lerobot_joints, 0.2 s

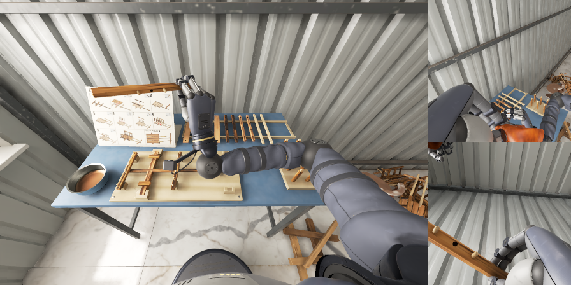R joints 67 22 -88 119 -70 -83 112, 505 37 405, 89 39 21, -10 -29 95, 12, tips 15 32 124, 23 59 125, 7 59 125, -10 43 56, -22 41 51. L joints 131 49 -61 76 132 -98 31, 370 196 660, -21 -48 -85, -78 61 -15, 0, tips 12 -41 124, 21 -51 126, 4 -52 127, -12 -47 122, -27 -83 109. Torso joints 667. Base. Camera 130 -9 579, 68 -8 -73, -11 -99 0
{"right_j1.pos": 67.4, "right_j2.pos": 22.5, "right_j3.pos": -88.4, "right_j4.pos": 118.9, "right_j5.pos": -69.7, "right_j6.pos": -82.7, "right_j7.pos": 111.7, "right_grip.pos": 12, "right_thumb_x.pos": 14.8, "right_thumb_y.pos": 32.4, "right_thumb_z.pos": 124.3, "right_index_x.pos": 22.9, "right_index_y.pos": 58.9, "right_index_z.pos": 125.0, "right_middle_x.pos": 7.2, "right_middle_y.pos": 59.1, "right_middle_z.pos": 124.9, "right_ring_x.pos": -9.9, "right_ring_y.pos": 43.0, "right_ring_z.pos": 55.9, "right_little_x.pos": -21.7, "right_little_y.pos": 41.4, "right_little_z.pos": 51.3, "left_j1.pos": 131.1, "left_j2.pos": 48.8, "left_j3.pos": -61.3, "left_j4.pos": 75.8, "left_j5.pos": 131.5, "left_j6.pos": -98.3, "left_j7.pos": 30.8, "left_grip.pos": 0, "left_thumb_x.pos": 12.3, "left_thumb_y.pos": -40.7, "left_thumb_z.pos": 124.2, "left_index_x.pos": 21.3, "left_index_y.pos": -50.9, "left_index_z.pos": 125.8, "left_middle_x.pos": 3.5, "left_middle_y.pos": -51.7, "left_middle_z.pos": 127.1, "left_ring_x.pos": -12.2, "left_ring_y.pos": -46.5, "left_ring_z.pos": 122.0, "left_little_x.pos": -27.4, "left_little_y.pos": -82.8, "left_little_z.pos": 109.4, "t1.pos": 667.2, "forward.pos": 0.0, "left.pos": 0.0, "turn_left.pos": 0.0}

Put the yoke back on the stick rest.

{"right_j1.pos": 65.4, "right_j2.pos": 26.0, "right_j3.pos": -85.8, "right_j4.pos": 121.5, "right_j5.pos": -63.9, "right_j6.pos": -85.8, "right_j7.pos": 110.2, "right_grip.pos": 0, "right_thumb_x.pos": 15.5, "right_thumb_y.pos": 54.1, "right_thumb_z.pos": 116.4, "right_index_x.pos": 21.7, "right_index_y.pos": 51.1, "right_index_z.pos": 122.5, "right_middle_x.pos": 6.0, "right_middle_y.pos": 47.7, "right_middle_z.pos": 119.5, "right_ring_x.pos": -10.2, "right_ring_y.pos": 42.5, "right_ring_z.pos": 56.0, "right_little_x.pos": -21.0, "right_little_y.pos": 40.5, "right_little_z.pos": 52.1, "left_j1.pos": 131.2, "left_j2.pos": 48.7, "left_j3.pos": -61.3, "left_j4.pos": 75.9, "left_j5.pos": 131.5, "left_j6.pos": -98.3, "left_j7.pos": 30.9, "left_grip.pos": 0, "left_thumb_x.pos": 18.4, "left_thumb_y.pos": -69.3, "left_thumb_z.pos": 110.3, "left_index_x.pos": 19.0, "left_index_y.pos": -31.6, "left_index_z.pos": 116.7, "left_middle_x.pos": 4.9, "left_middle_y.pos": -39.9, "left_middle_z.pos": 120.3, "left_ring_x.pos": -12.2, "left_ring_y.pos": -46.6, "left_ring_z.pos": 122.0, "left_little_x.pos": -27.4, "left_little_y.pos": -82.8, "left_little_z.pos": 109.4, "t1.pos": 667.4, "forward.pos": 0.0, "left.pos": 0.0, "turn_left.pos": 0.0}
